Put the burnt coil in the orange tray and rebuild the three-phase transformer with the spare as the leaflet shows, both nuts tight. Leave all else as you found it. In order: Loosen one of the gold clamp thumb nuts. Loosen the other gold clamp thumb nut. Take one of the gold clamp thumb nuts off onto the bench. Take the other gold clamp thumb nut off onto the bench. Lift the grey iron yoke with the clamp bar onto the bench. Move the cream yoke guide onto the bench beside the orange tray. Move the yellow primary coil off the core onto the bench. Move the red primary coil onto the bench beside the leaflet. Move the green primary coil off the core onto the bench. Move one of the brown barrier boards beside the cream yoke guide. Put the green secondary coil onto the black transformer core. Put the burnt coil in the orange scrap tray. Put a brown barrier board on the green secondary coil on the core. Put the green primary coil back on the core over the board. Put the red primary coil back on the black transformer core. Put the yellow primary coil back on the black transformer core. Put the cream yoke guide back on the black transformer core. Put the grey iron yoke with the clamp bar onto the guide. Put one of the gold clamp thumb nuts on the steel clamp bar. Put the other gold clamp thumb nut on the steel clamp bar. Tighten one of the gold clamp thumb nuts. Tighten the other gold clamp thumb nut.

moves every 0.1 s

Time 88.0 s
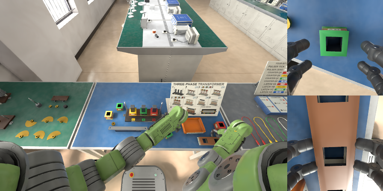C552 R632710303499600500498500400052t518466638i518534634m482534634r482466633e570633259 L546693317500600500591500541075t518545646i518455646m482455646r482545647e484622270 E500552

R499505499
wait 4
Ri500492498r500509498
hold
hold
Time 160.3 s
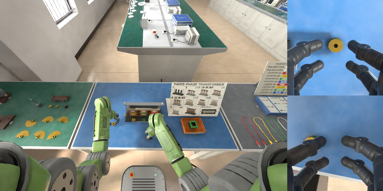C552 R516703314500600501596500527025t518478646i518519645m482519645r482480645e548632243 L439699339500600500404500473035t518526647i518474647m482474646r482526647e447645263 E500552

R482486493t500494502
R482491492
R486495494
R490498496
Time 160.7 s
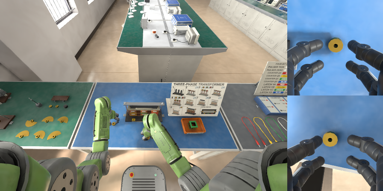C552 R510699311501600500596499527035t518474647i518526646m482526646r482475646e547632244 L439699339500600500404500473035t518526647i518474647m482474646r482526647e447645263 E500552

R494500497
R496500498
hold
hold
R500499499
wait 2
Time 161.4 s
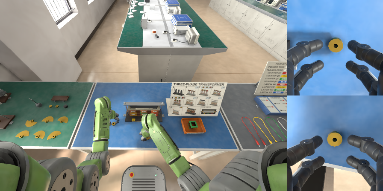C552 R508699311500600500596499527035t518474647i518526646m482526646r482475646e547632244 L439699339500600500404500473035t518526647i518474647m482474646r482526647e447645263 E500552

hold
R500510500 L499510499
R500520501t500503499i500498500m500498500r500502500 L499520499t500497500i500503500m500502500r500497500
R500522501t500506499i500496500m500496500r500504500 L499521499t500495500i500505500m500504500r500495500
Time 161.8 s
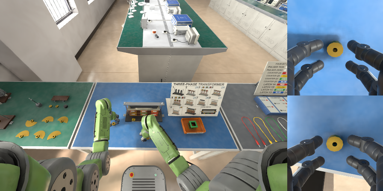C552 R508705311501600500596499527033t518476646i518525646m482525646r482475646e546633245 L438705339500600499404500473033t518524647i518475647m482475646r482525647e447645263 E500552

R500517500t500505500i500496500m500496500r500504500 L499517500t500495500i500505500m500504500r500495500
R500512499t500504500i500496500m500496500r500504500 L500512499t500495500i500505500m500504500r500494500
R500508499t500504500i500496500m500496500r500504500 L501507499t500495500i500505500m500504500r500494500
Rt500504500i500496500m500496500r500504500 L501504498t500495500i500505500m500504500r500494500
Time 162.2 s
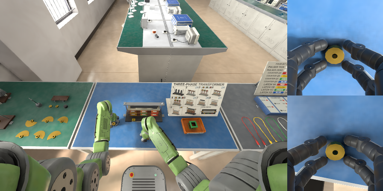C552 R508710311500600500596500527022t518482646i518520646m482520646r482480646e546634246 L438709339500600500404500473020t518517647i518482647m482480646r482518647e447646263 E500552

Rt500504500i500496500m500496500r500504500 Lt500495500i500505500m500504500r500494500
Rt500504500i500496500m500496500r500504500 Lt500495500i500505500m500504500r500495500
R501501499t500504500i500496500m500496500r500504500 Lt500495500i500505500m500504500r500495500
Rt500504500i500496500m500496500r500504500 Lt500495500i500505500m500504500r500495500
